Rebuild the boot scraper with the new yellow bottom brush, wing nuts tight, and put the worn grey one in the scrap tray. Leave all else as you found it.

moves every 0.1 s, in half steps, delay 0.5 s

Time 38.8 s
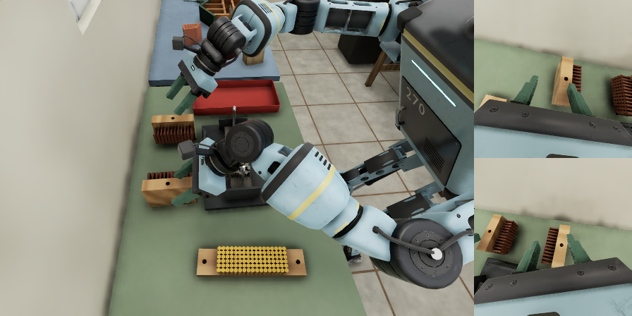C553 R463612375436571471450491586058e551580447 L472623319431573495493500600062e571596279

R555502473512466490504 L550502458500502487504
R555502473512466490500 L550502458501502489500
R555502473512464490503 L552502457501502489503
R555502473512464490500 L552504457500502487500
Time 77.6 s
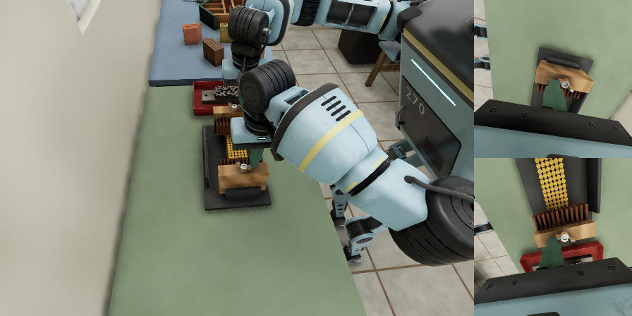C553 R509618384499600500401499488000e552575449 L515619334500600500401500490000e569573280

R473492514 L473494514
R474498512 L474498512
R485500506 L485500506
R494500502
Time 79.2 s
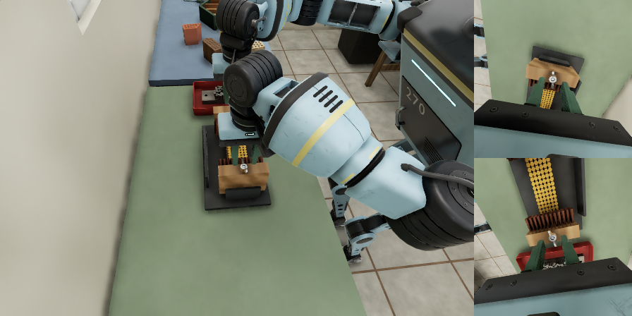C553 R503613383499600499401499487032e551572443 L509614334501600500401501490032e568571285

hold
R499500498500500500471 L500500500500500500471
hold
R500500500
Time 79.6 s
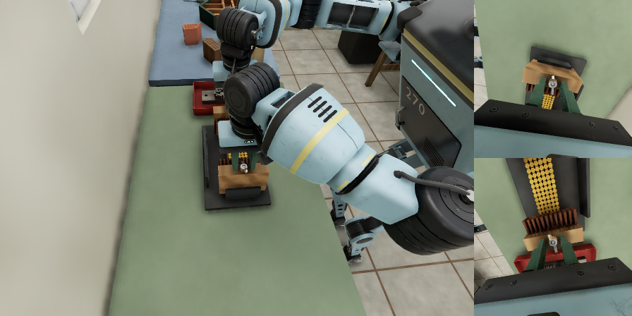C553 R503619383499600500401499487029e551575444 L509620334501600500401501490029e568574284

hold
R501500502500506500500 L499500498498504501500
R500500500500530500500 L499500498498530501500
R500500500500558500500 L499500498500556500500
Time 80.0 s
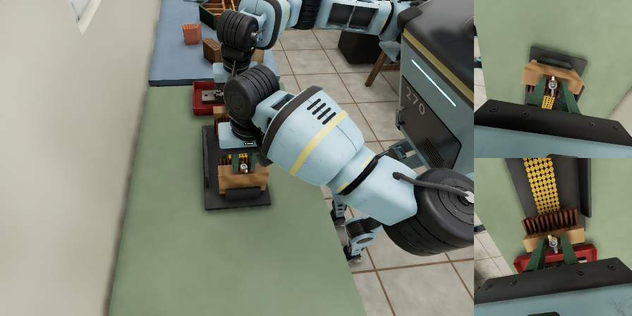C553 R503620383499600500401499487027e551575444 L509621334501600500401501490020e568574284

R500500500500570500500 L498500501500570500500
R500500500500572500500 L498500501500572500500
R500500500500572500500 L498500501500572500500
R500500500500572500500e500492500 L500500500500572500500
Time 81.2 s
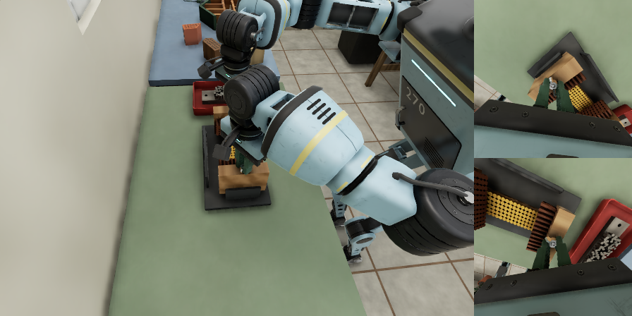C553 R503620383499600500437500578014e551575444 L509621333501600500438501579014e568574284

hold
hold
R500500500500506500520 L500500500500506500520
hold
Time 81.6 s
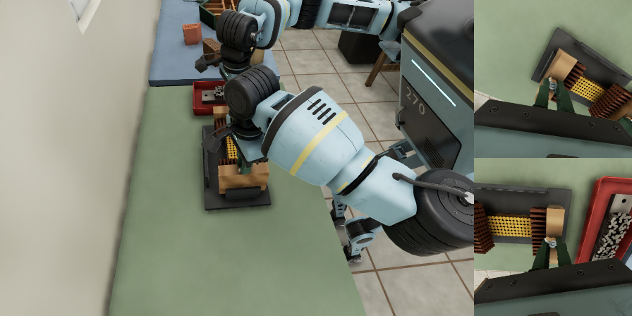C553 R503620383499600500463500593015e551575444 L509621334501600500464500593014e568574284

hold
hold
R500490500501502502509 L498488501499502502511
R498474501499500504500 L498470501500504506500
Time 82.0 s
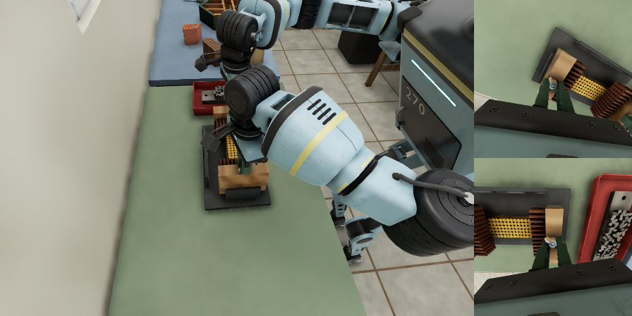C553 R503620383499600500465500594015e551575444 L509621333501600500466500594014e568574284

R501456502497500509516 L502452499499506511515
R505442503496500514500 L505440496498510515500
R507442502493500519506 L509444495498512521504
R508458506492500523500 L511460495498514528500
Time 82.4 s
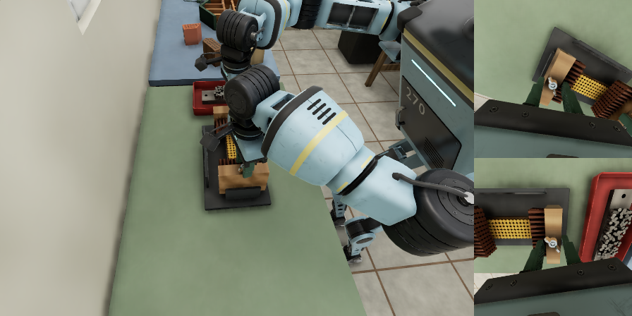C553 R503620383499600500467500594042e551575444 L509620334501600500468500595041e568574284

R511472507491502528503 L513472494496516530504e523482451
R514476511490502530500 L517476493496516530500
R516476512490500530504 L521478492496516530503
R517476514490500530500 L521478492496516530500
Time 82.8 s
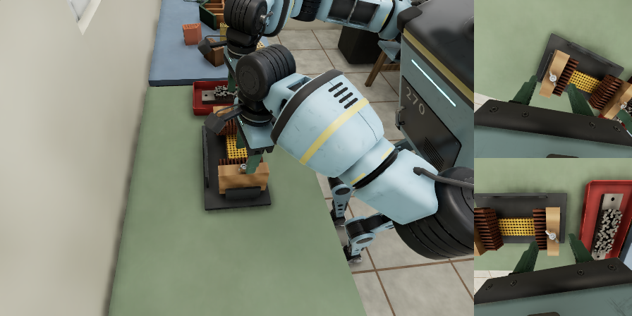C553 R504609384491600497467499594064e552571447 L510610333491600499474498597064e569570281

R518476511490500530503 L521478492498516530503
R519476513490500530500 L521478492498516530500
R519476513490502530504 L521478494496516530504
R520476513490502530500 L521476494496516530500
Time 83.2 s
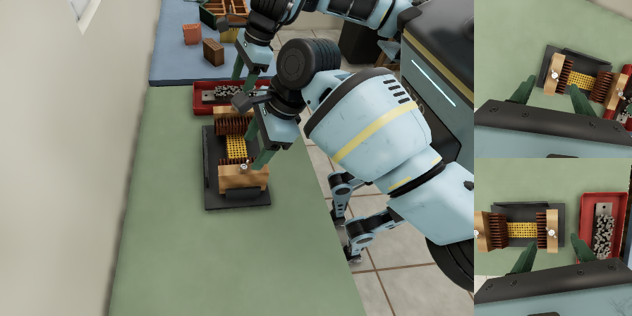C553 R506603386470595490468499595071e554568458 L513603332468595499486496599071e574566271

R520478511491500528500 L519478494498516528500
R515480510493500525500 L519480494497514524500
R510486505495500518500 L513488496497510518500
R505494503496500507500 L506494498
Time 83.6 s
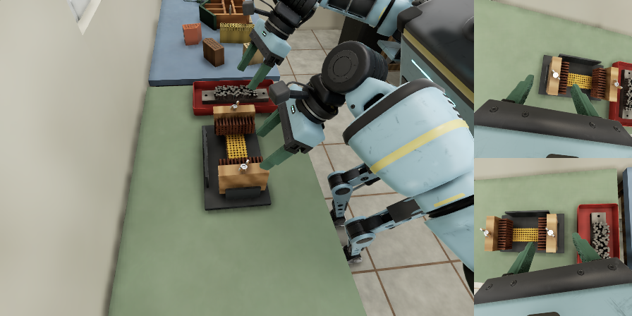C553 R510598388449585483468499595078e558569469 L517598330447585503499496600078e580566261

R500500500498500501503 L500500500501500502503
hold
hold
hold
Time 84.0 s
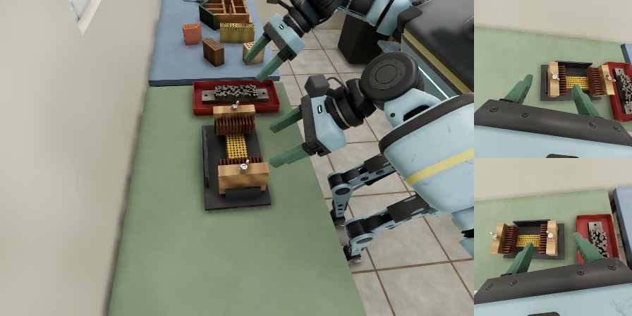C553 R515593391433571478468499595078e562570477 L522594329432573508511500599077e586566254

hold
hold
hold
hold
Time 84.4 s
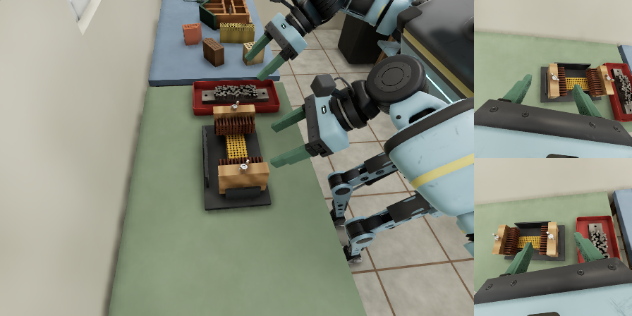C553 R515592391432570477468500595081e563570478 L522593329430571508512500599080e587567252

hold
hold
hold
hold
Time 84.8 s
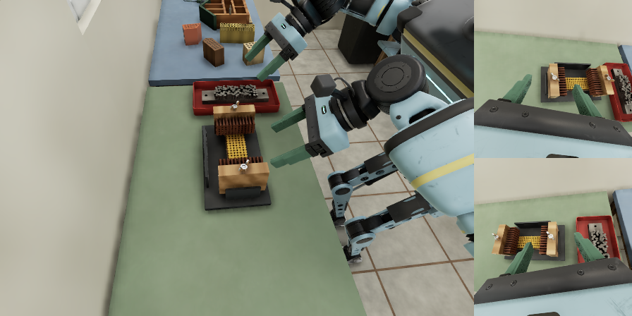C553 R515592391432570477468500595081e563570478 L522593329430571508512500599080e587567252

hold
hold
hold
hold
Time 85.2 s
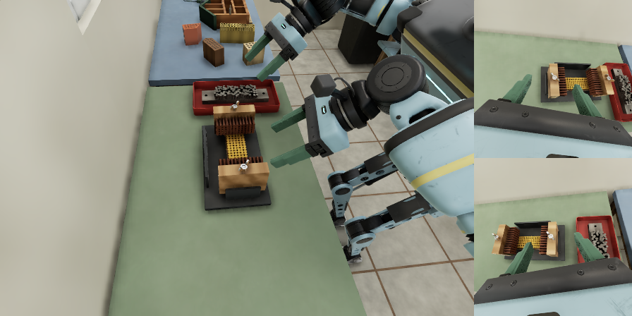C553 R515592391432570477468500595081e563570478 L522593329430571508512500599080e587567252

done
